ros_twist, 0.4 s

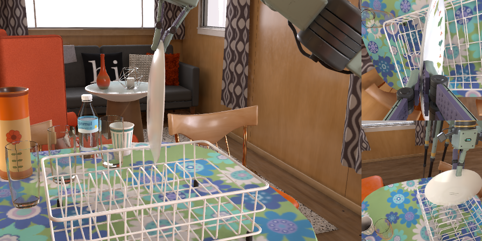R 740 -316 1136, 35 -2 -94, -91 24 -35, 3. Camera 1006 504 1200, -35 -90 -26, -93 36 1

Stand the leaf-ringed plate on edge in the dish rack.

twist: {linear: {x: 0.000, y: 0.017, z: 0.000}, angular: {x: -0.15, y: 0.00, z: 0.45}}
gripper: {position: 0.000}
